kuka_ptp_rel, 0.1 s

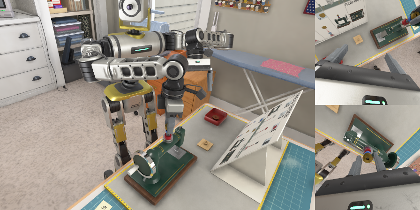R joints 98 21 -83 58 -89 103 -25, 566 -151 1097, 0 0 -100, 89 -46 0, 36. L joints 101 33 -79 112 -100 86 57, 462 57 1133, 45 -18 -88, -37 -93 0, 110. Torso joints 447. Base. Camera 967 -491 1519, -68 49 -55, 55 83 6

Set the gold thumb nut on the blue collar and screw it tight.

R: PTP_REL {A1 -0.03, A2 -0.07, A3 0.07, A4 -0.06, A5 -0.10, A6 0.07, A7 -12.97}
